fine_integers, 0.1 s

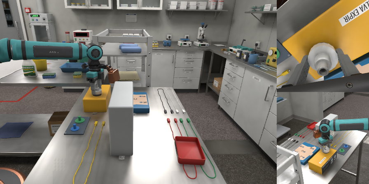R 716 202 992, 0 0 -100, 47 88 0, 57. Base. Camera 789 -829 1398, 15 91 -38, 99 -16 2
71628,20215,99181,7664,30431,63,5654,0,0,0

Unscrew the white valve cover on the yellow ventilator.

71682,20214,99236,-1159,31404,-64,4700,7,1,0
